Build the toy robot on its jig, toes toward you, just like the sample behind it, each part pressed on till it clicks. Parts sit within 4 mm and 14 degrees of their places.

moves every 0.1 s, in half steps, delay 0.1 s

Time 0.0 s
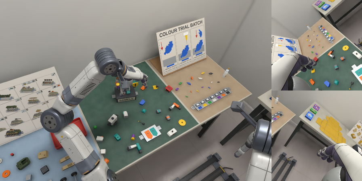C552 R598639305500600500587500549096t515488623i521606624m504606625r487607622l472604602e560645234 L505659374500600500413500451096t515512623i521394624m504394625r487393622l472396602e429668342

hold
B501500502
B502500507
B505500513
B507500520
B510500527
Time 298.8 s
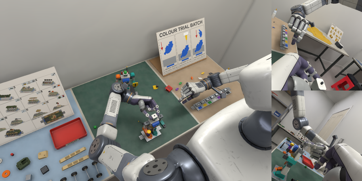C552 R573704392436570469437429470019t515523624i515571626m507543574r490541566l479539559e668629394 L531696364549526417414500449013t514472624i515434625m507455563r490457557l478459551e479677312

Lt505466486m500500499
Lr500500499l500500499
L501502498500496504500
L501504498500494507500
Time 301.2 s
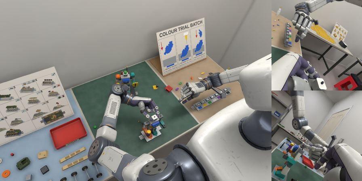C552 R573704392436570469437429470019t515523624i515571626m507543574r490541566l479539559e668629394 L531699364550528418416496447013t515472624i516434625m507455562r490457556l478459551e478678311

hold
L502496501
Lt506466486
Lt505473491i504527490
L500498500t502491498i501509498
L502500501t500501500i499499500
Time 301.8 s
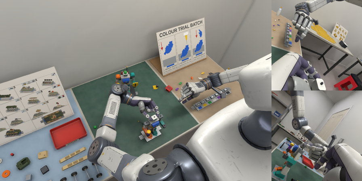C552 R573704392436570469436429470019t515523624i515571626m507543574r490541566l479539559e668629394 L531699363550528418416496446013t514472624i518434625m507455562r490457556l478459551e478678311

Lt500503500i495495500
Lt501505500i499494500
Lt502508500i498491500m500501505r500502504l501501503
Li499495500m500501506r500501504
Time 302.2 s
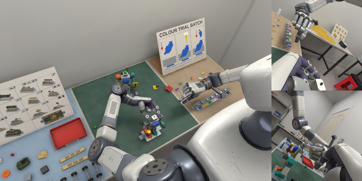C552 R573704392436570469437429470019t515523624i515571626m507543574r490541566l479539559e668629394 L531699364550528418416496447018t513476624i517431625m507455562r490457556l478459551e478678311

Lt501503500m499499507r500502507l501502506
R498500503501504494500t500498500i500503500 L496496502m499500506l500501503
R493502512500514484500 L491490511m500500505r500500504
R488504521498522476500 L483482525502500501500m500501504r500500502l500500502
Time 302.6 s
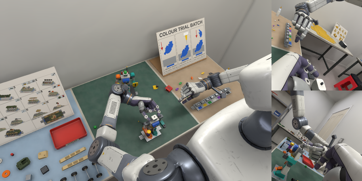C552 R573704392437571470435430470020t515523624i515571626m507543574r490541566l479539559e668629394 L531698364550528418416496447026t514482624i516425625m506456570r490460563l478461556e478677311

R484504528496526475500 L477476535r500500502
R483506529496528475500 L469474533511498502500i499500500r500500502e479464524
R482508531496530475500 L459476518524496507500l501500502e458466501
R482506531496530475500 L453486500532494509500r500500501e451478473
